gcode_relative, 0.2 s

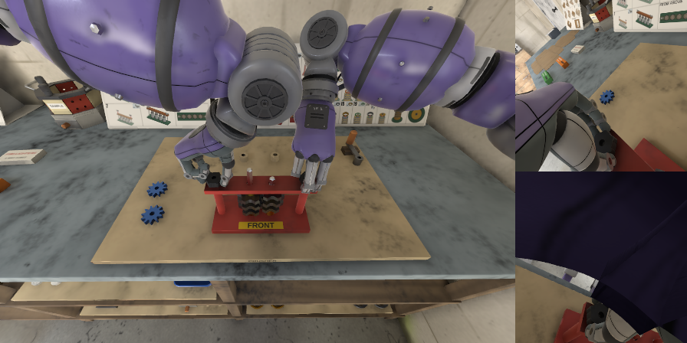R 429 -100 148, -1 1 -100, -98 17 1, 26, tips 16 26 125, 24 67 126, 7 67 127, -10 40 66. L 429 85 149, 0 -1 -100, -33 -94 0, 27, tips 14 -26 125, 24 -68 126, 6 -69 126, -10 -40 66. Base. Head 0 45. Camera 187 1 407, 71 0 -71, 0 -100 0

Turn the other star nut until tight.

T1 G91 G1 X0.0 Y0.0 Z0.0 A0.0 B0.0 C0.0 S8.9
T1 M100 (thumb) 1.6 21.3 -7.5
T1 M100 (index) -1.6 -10.8 -4.3
T1 M100 (middle) -1.0 -9.7 -4.3
T1 M100 (ring) 0.0 -0.2 -2.3
T2 G91 G1 X0.0 Y0.0 Z0.0 A0.0 B0.0 C0.0 S11.0
T2 M100 (thumb) 2.6 -18.7 -5.5
T2 M100 (index) -0.6 9.3 -2.4
T2 M100 (middle) 0.2 10.1 -2.9
T2 M100 (ring) 0.0 0.2 -2.7
